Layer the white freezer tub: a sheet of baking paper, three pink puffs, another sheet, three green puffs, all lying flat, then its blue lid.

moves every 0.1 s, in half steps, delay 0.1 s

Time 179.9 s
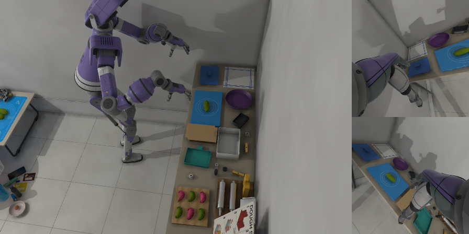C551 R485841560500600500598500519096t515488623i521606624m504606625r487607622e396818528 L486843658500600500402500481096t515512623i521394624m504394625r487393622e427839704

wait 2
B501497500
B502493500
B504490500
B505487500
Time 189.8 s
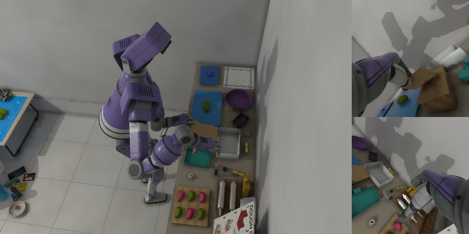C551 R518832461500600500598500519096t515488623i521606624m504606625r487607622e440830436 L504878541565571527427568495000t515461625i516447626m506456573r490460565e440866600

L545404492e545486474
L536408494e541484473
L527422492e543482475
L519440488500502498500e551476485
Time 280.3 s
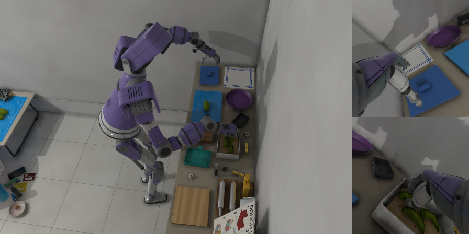C551 R563898530526597502596474507018t515531624i524564625m506564625r490541562e461865491 L538876671500600500400500510096t515512623i523394624m506395625r490460566e443808672

Rt500499501i500501501m500501500r500499501 Lt500492501i501511501m500510500
Rt500495501i500504501m500504500r500499503 Lt500489502i500514501m500511500
Rt500493500i500505500m500506500r500499504 Lt500487501i500512500m500511500
Rt500493500i500504500m500505500 Li500511500m500512500
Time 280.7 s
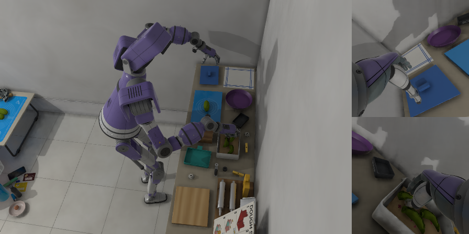C551 R563898530526597502596474507026t515527624i524568625m506568625r490540565e461865491 L538876671500600500400500510077t515501626i524410626m506407626r490460566e443808672

Li500511500m500512500
Lt500496499i500511500m500512500
Lt500492500i500512500m500512500
Lt500491500i500505500m500511500
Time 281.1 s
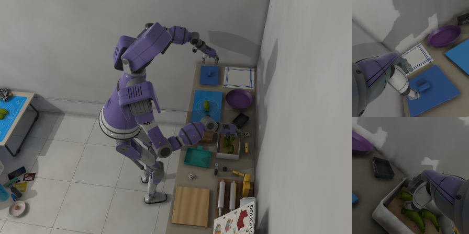C551 R563898530526597502596474507032t515523624i524570625m506570625r490540566e461865491 L538876671500600500400500510058t515494625i524422626m506421626r490460566e443808672

Lt500491500i500505500m500506500
Lt500491500m500503500
Lt500490500
Lt501497499i500503499m500503499
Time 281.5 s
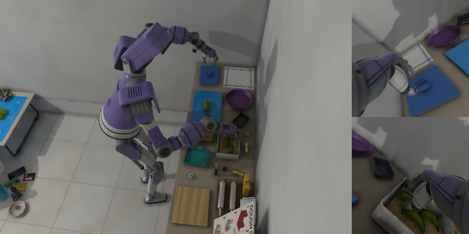C551 R563898530526597502596474507032t515523624i524570625m506570625r490540566e461865491 L538876671500600500400500510037t515481625i524429626m506429626r490460566e443808672

Lt500498500i500501500m500501500
R500498500 Lt500497500
R500484500 Lt500497500i500499500
R500466498
R501444496
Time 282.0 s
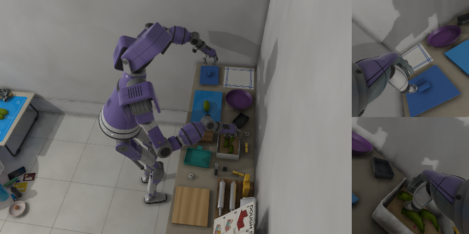C551 R563895530526597502596474507032t515523624i524570625m506570625r490540566e462865490 L538876671500600500400500510032t515477625i524430625m506430626r490460566e443808672

R496428489t500501500
R485434459
R474452428
R465468403
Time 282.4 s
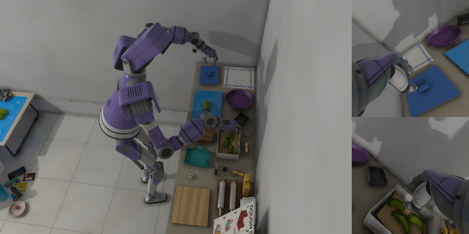C551 R560882523526597502596474507032t515523624i524570625m506570625r490540566e461863483 L538876671500600500400500510032t515477625i524430625m506430626r490460566e443808672

R460476390
R459478385
R459478387 L500502500
R459478385 L500512500
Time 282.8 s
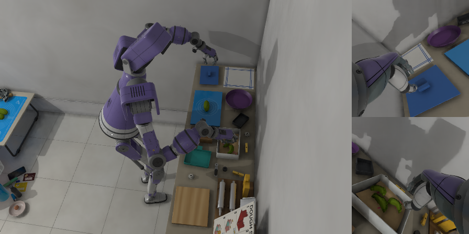C551 R552876499526597502596474507031t515524624i524570625m506570625r490540566e449857463 L538876671500600500400500510032t515477625i524430625m506430626r490460566e443808672

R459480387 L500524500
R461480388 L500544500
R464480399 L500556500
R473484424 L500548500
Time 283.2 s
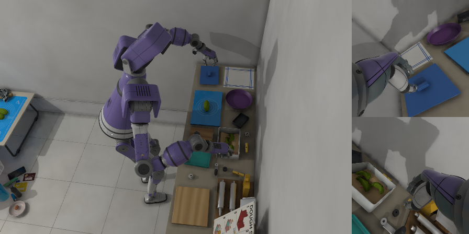C551 R544872477526597502596474507031t515524624i524570625m506570625r490540566e439849451 L538881671500600500400500510032t515477625i524430625m506430626r490460566e444810671

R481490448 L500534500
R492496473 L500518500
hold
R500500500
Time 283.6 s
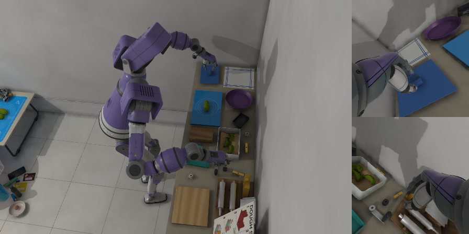C551 R540869465526597502596474507031t515524624i524570625m506570625r490540566e432842445 L538889671500600500400500510032t515477625i524430625m506430626r490460566e446814669

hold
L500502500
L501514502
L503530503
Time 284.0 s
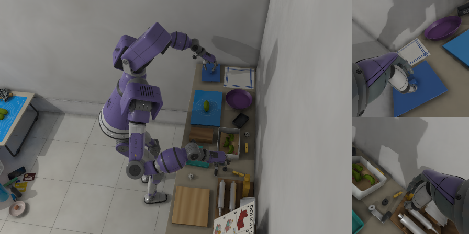C551 R540869465526597502596474507031t515524624i524570625m506570625r490540566e432842446 L538890671500600500400500510032t515477625i524430625m506430626r490460566e446814669

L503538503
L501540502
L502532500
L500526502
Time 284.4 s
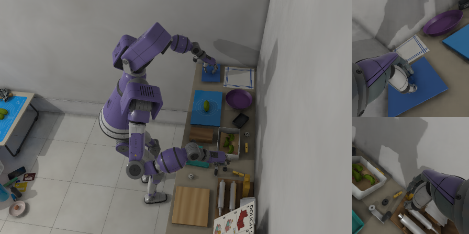C551 R540869465526597502596474507031t515524624i524570625m506570625r490540566e432843446 L539898671500600500400500510032t515477625i524430625m506430626r490460566e449819667

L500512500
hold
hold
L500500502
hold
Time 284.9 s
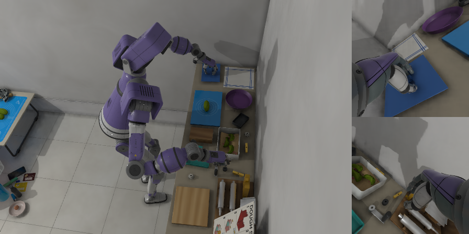C551 R540869465526597502596474507031t515524624i524570625m506570625r490540566e432843446 L539900671500600500400500510032t515477625i524430625m506430626r490460566e449820666

hold
L500486500
L500472500
L503462507
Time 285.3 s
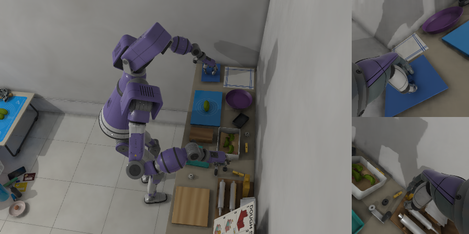C551 R540869465526597502596474507031t515524624i524570625m506570625r490540566e432843446 L539898671500600500400500510032t515477625i524430625m506430626r490460566e448818667

L507464514
L512484526
L515506532500502500500
L511524521
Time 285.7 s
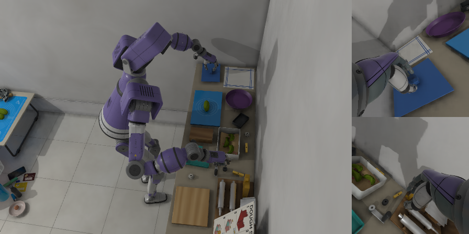C551 R540869465526597502596474507031t515524624i524570625m506570625r490540566e432843446 L541893676500600500400500510032t515477625i524430625m506430626r490460566e450818666

L504532507e518512486
L500530500
L500524500
L498516500
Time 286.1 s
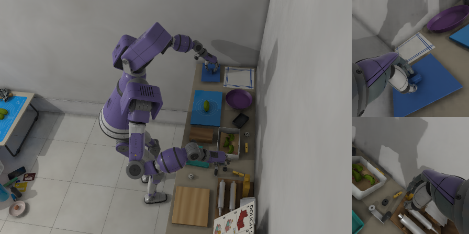C551 R540869465526597502596474507031t515524624i524570625m506570625r490540566e432842446 L542898677500600500401500511032t515477625i524430625m506430626r490460566e453820664

L500504500
hold
hold
Lt500494500i500504500m500506500
hold
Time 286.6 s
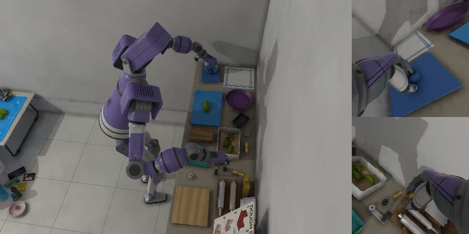C551 R540869465526597502596474507031t515524624i524570625m506570625r490540566e432842446 L542900677500600500401500511030t515476625i524431625m506431626r490460566e453821663

Lt500495500i500504500m500506500
Lt500495500i500504500m500506500
Lt500496500i500504500m500506500
Lt500495500i500505500m500506500
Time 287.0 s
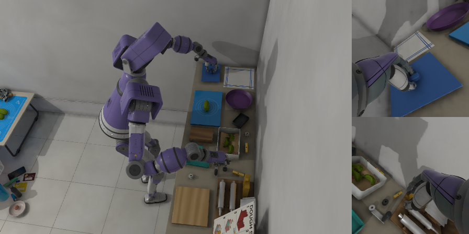C551 R540869465526597502596474507031t515524624i524570625m506570625r490540566e432842446 L542900677500600500401500511017t515469625i524436625m506439626r490460566e453821663

Lt499500500i500505500m500501499
Li500505500
Lt500500499i500505500
Lt500495499i500501500m500502500
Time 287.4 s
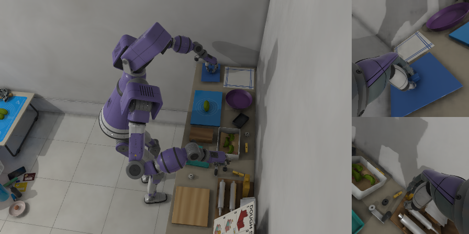C551 R540869465526597502596474507031t515524624i524570625m506570625r490540566e432842446 L542900677501600500401500511014t515470625i524441626m506440625r490460566e453821663

Lt501490498i499501499m500504499r500500498
Lt501488497i499502498m500505498r500500497
Li499504498r500500497
Lm500506498r500500497
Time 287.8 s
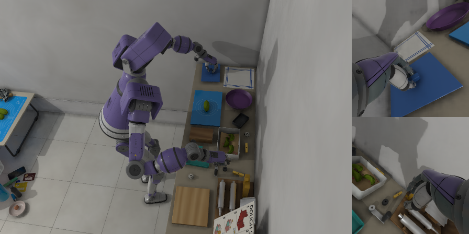C551 R540869465526597502596474507031t515524624i524570625m506570625r490540566e432842446 L542900677500600500401500511012t515467624i524440625m506441625r490460563e453821663

Lr500500497
Lr500500497
L500492500
L500476500r500499497
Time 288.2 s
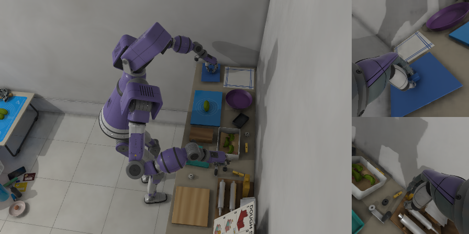C551 R540869465526597502596474507031t515524624i524570625m506570625r490540566e432842446 L542899677500600500401500511012t515467624i524440625m506441626r490460560e453821664

L500450502
L500420500
L501410488r500499498
L504420468
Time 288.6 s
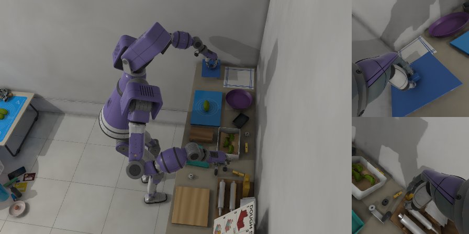C551 R540869465526597502596474507031t515524624i524570625m506570625r490540566e432842446 L542884676501600500401501511012t515467624i524440625m506441626r490458557e449813668

L507446436
L510474399
L511494375e515496495
L512500371500502500500e525502490
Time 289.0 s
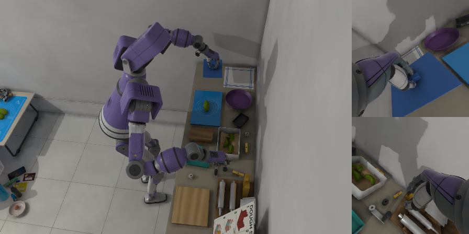C551 R540869465526597502596474507031t515524624i524570625m506570625r490540566e432842446 L544877657501600501401500511012t515467624i524440625m506441626r490458556e448810670

L513500369e533512483
L512500371498502501500e540520477
L513498369e546522470
L513500367e552526463
